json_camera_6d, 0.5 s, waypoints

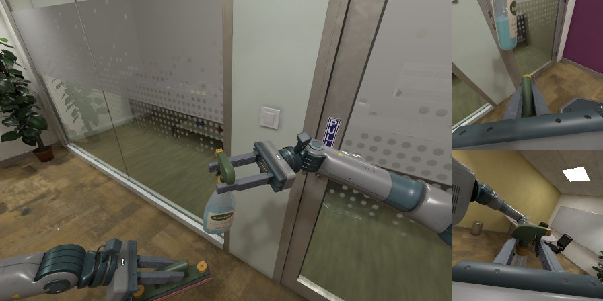R -19 61 466, -94 19 -28, -33 -67 67, 52. L -132 324 553, 76 34 55, 37 47 -80, 24. Base. Head 0 30. Camera 694, 0 -86 -50
{"right": {"position": [-0.019, 0.061, 0.466], "rotation": [0.066, -0.722, -0.689, -0.334, -0.666, 0.667], "gripper": 0.052}, "left": {"position": [-0.132, 0.324, 0.553], "rotation": [0.533, -0.816, -0.224, 0.375, 0.465, -0.802], "gripper": 0.024}, "base": [0.000, 0.000, 0.000], "head": [-0.001, 0.522]}

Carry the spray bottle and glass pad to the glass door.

{"right": {"position": [-0.020, 0.060, 0.465], "rotation": [0.067, -0.721, -0.690, -0.334, -0.668, 0.665], "gripper": 0.049}, "left": {"position": [-0.133, 0.324, 0.553], "rotation": [0.533, -0.816, -0.225, 0.375, 0.465, -0.802], "gripper": 0.000}, "base": [0.002, -0.005, -0.016], "head": [-0.001, 0.522]}
